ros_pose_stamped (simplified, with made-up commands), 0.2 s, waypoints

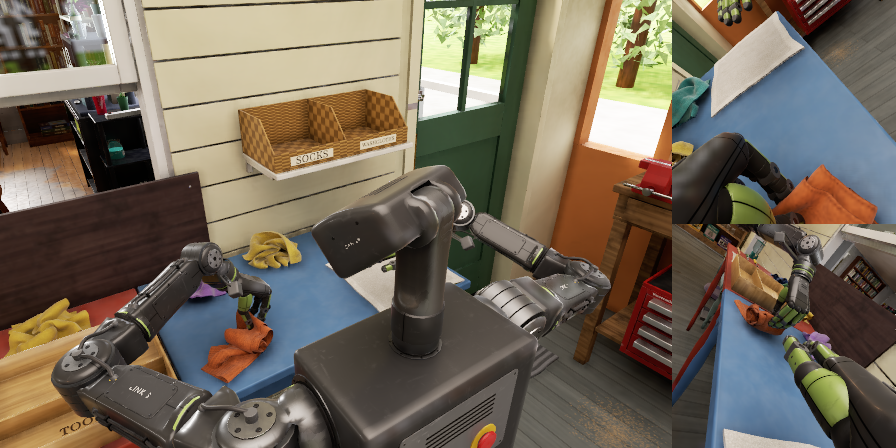R 402 -295 891, 11 30 -95, 38 87 32, 30, tips 55 104 74, 27 143 96, 4 153 102, -18 145 98, -40 123 86. L 494 38 853, 1 5 -100, -10 99 5, 4, tips 16 -32 125, 21 -52 126, 9 -51 127, -13 -48 122, -28 -49 109. Base. Camera -309 326 1536, 75 -48 -46, -54 -84 -2
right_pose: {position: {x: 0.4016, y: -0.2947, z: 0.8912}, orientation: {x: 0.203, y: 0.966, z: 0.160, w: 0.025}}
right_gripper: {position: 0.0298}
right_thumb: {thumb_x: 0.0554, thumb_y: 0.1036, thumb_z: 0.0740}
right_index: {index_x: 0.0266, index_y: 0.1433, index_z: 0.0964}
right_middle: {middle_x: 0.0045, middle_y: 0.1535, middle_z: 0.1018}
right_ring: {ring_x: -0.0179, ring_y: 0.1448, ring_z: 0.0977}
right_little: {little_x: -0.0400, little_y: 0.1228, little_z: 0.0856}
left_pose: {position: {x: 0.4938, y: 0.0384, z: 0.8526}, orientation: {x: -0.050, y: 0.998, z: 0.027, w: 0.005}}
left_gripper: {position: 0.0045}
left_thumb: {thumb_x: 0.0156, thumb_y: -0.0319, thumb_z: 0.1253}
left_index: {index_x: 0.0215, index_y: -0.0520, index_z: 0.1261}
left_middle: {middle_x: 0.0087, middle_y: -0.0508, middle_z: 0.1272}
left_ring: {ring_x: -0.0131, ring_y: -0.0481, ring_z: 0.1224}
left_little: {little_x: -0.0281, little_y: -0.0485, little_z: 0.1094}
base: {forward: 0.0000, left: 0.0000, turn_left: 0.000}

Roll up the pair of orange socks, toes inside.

right_pose: {position: {x: 0.4017, y: -0.2948, z: 0.8910}, orientation: {x: 0.203, y: 0.966, z: 0.160, w: 0.025}}
right_gripper: {position: 0.0301}
right_index: {index_x: 0.0267, index_y: 0.1434, index_z: 0.0964}
right_middle: {middle_x: 0.0045, middle_y: 0.1540, middle_z: 0.1020}
right_ring: {ring_x: -0.0180, ring_y: 0.1449, ring_z: 0.0975}
left_pose: {position: {x: 0.4920, y: 0.0471, z: 0.8645}, orientation: {x: -0.067, y: 0.998, z: -0.014, w: 0.006}}
left_gripper: {position: 0.0000}
left_thumb: {thumb_x: 0.0194, thumb_y: -0.0675, thumb_z: 0.1096}
left_index: {index_x: 0.0191, index_y: -0.0324, index_z: 0.1171}
left_middle: {middle_x: 0.0047, middle_y: -0.0377, middle_z: 0.1200}
left_ring: {ring_x: -0.0129, ring_y: -0.0471, ring_z: 0.1220}
left_little: {little_x: -0.0280, little_y: -0.0485, little_z: 0.1094}
base: {forward: 0.0000, left: -0.0002, turn_left: 0.000}
